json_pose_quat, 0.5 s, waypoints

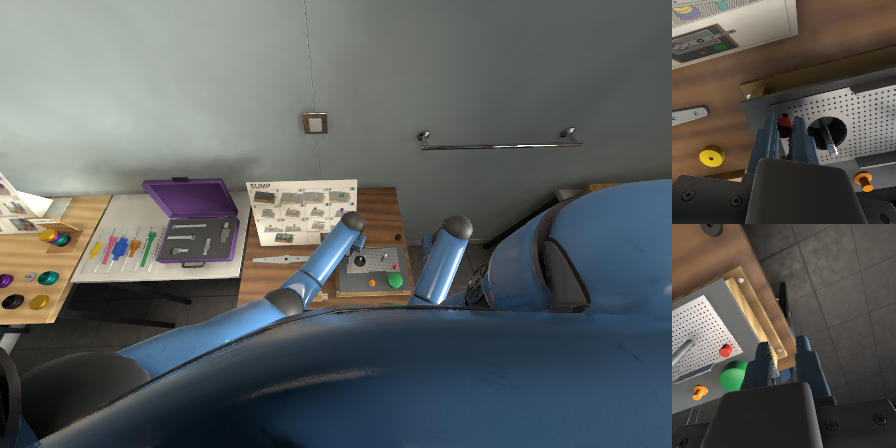R 292 -400 166, 0 0 -100, -41 -91 0, 24. L 402 -138 107, 0 0 -100, -58 -81 0, 14. Base. Camera 93 -14 952, 45 -10 -88, -22 -98 0
{"right": {"position": [0.292, -0.400, 0.166], "rotation": [0.000, 0.978, -0.211, -0.002], "gripper": 0.024}, "left": {"position": [0.402, -0.138, 0.107], "rotation": [0.001, 0.952, -0.307, -0.002], "gripper": 0.014}, "base": [0.000, 0.000, 0.000]}

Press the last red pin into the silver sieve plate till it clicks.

{"left": {"position": [0.402, -0.138, 0.096], "gripper": 0.000}}
